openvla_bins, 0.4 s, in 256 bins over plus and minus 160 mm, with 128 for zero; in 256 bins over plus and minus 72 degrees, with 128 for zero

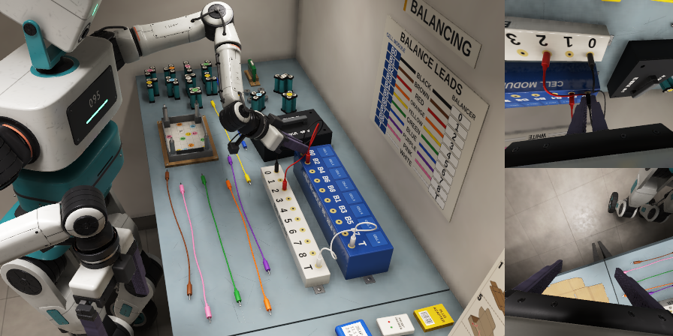R -225 268 923, 9 79 61, 25 -61 75, 128. L 137 -59 1458, 70 26 66, -45 -56 70, 10. Base. Camera 982, 0 -78 -63

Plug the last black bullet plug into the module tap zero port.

128 128 128 128 128 128 255 128 135 133 128 128 128 1 128 128 128
